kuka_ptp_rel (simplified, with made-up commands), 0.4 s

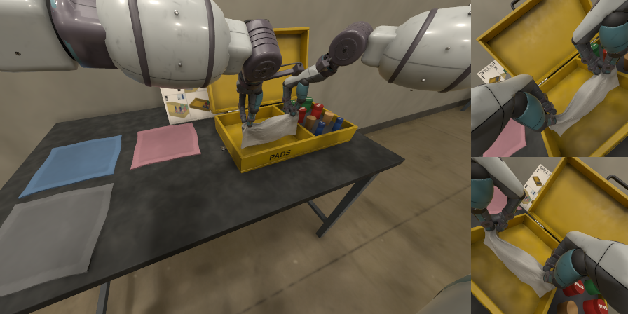R joints -8 103 48 109 89 -55 18, 719 -450 148, -1 0 -100, 97 23 -1, 0, tips 21 47 154, 31 66 156, 5 65 155. L joints 144 5 -99 96 69 -75 86, 711 -266 149, 1 -1 -100, -98 18 -1, 0, tips 22 -47 154, 31 -66 156, 6 -66 151. Torso joints 278. Base. Head -22 42. Camera 256 -31 433, 69 -28 -67, -37 -93 0

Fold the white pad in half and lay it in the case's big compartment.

R: PTP_REL {A1 1.13, A2 -3.49, A3 -0.70, A4 3.85, A5 -2.56, A6 -1.29, A7 1.27}
R: GRIP(0.4)
L: PTP_REL {A1 -0.37, A2 0.19, A3 -0.13, A4 3.76, A5 -1.18, A6 -1.19, A7 3.52}
